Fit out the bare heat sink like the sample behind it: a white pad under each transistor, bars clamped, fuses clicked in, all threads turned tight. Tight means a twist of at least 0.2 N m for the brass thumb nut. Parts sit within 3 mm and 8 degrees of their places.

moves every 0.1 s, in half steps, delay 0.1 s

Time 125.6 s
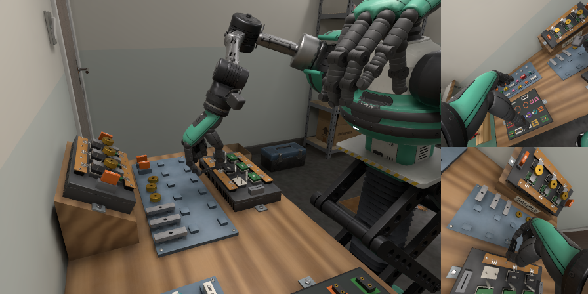C522 R493576403522597510403523493019t515523624i515570625m506545563r490542556l478542551e518502483 L545516338499600500592501538096t515512623i521394624m504394625r487393622l472396602e632509308

R549498504540606499500e516502391
R549500504540602499500e521510397
R546500502540594499500e521524407
R538508501534578500500e515534429
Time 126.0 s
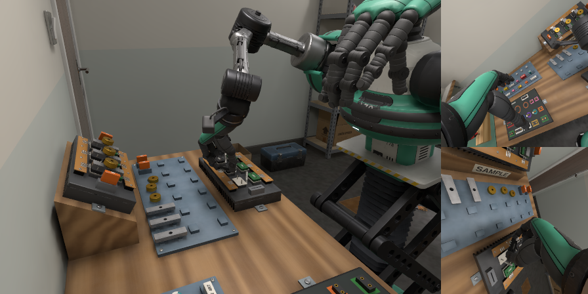C522 R503576404530594514426514566019t515523624i515570625m506545563r490542556l478542551e522501462 L545516337499600500592501538096t515512623i521394624m504394625r487393622l472396602e632509308

R531518500525558498500
R517524501514534499500
R507524501506514500500
R503514500
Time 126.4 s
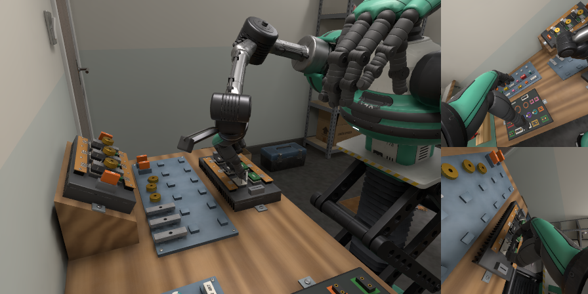C522 R509579405536592516461499592019t515523624i515570625m506545563r490542556l478542551e524508451 L545516337499600500592501538096t515512623i521394624m504394625r487393622l472396602e632509308

R503506500
hold
hold
hold
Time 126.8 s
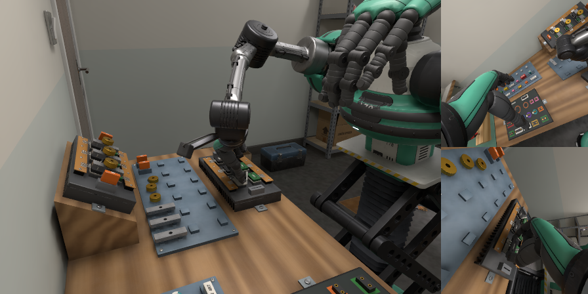C522 R510581405537592516463498593019t515523624i515570625m506545563r490542556l478542551e524509450 L545516337499600500592501538096t515512623i521394624m504394625r487393622l472396602e632509308

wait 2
R502500501
R500504503
R502506504
R502506504
R502506501
R500508500
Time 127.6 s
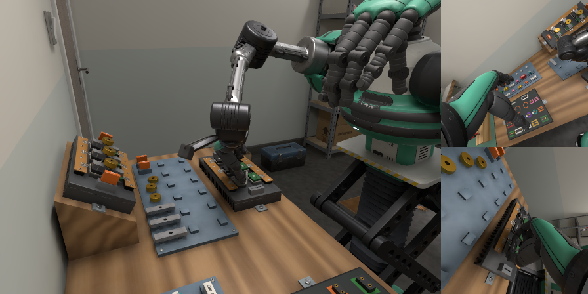C522 R510582405537592516463498593019t515523624i515570625m506545563r490542556l478542551e523510451 L545516337499600500592501538096t515512623i521394624m504394625r487393622l472396602e632509308

R500510500
R500510500
hold
R500502500t501509498i501491498r500501500
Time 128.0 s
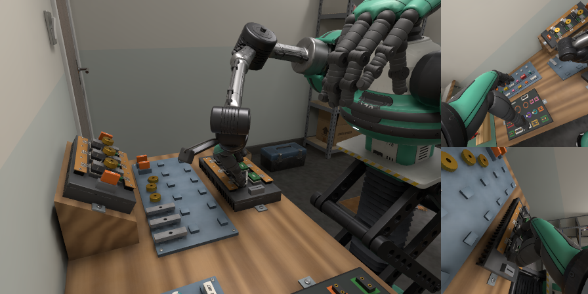C522 R510584405537592516463498593019t515523624i515570625m506545563r490542556l478542551e523511450 L545516337499600500592501538096t515512623i521394624m504394625r487393622l472396602e632509308

Rt500503500i500497500r500501500
Rt500499500i500501500r500499500
Rt500499500i500501500r500499500
Rt500498500i500502500
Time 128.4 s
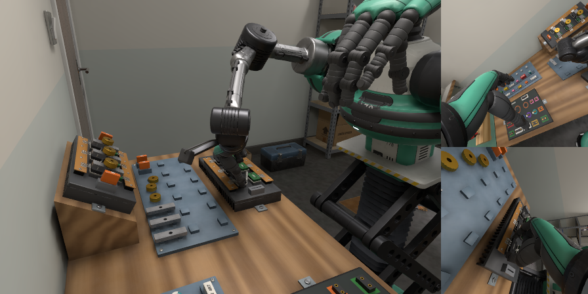C522 R510584405537592516463498593021t515522625i515571626m506545563r490543556l478542551e523511450 L545516338499600500592501538096t515512623i521394624m504394625r487393622l472396602e632509308

Rt500498500i500502500
Rt501495500i501505500m500500502r500500501l500499501
Ri500504500m500499506r500498503
Rt500497500r500499506l500499504
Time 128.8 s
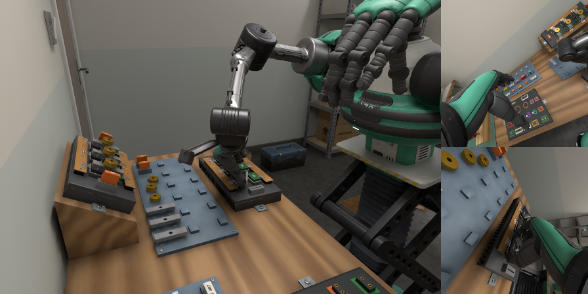C522 R510585405537592516463498593025t515519624i515574626m506545563r490542556l478541551e523511450 L545516337499600500592501538096t515512623i521394624m504394625r487393622l472396602e632509308

Rm500500506l501498505
Rm500500506r500500503l501499506
Rr500500502l500500503
Rr500500502l500500503
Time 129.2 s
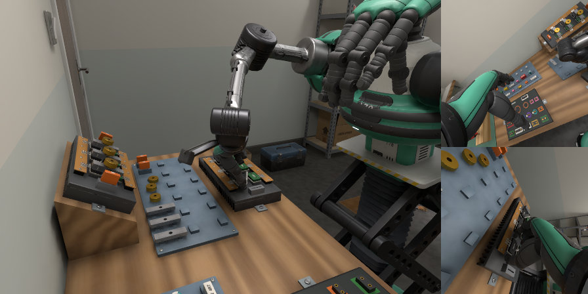C522 R510585405537592516463498593029t515516624i515576626m506544571r490541562l478539556e523511450 L545516337499600500592501538096t515512623i521394624m504394625r487393622l472396602e632509308

Rt500501500m500500501
Rm500500501r500500502
R500496500t500503500i500497500r500500502l501500501
R502480501t500505500i500494500
R498460499497494500500t500505500
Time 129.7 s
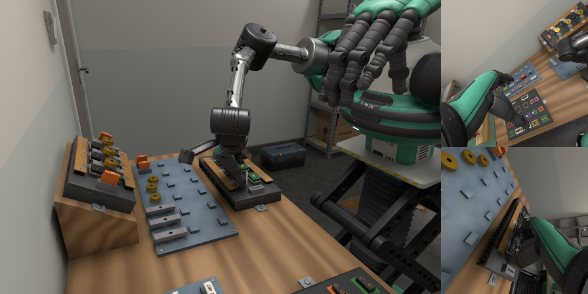C522 R510584405537592517463498593026t515518624i515575626m506544574r490541565l479539559e523511450 L545516337499600500592501538096t515512623i521394624m504394625r487393622l472396602e632509308

R485452493486468501500t500505500i500494500
R470456485472436502500t500504500e498446543
R460472482463412503500t500501500e495446561
R454488480459400505500t500506499i500493499m500500499r500500499l500500499e490460578
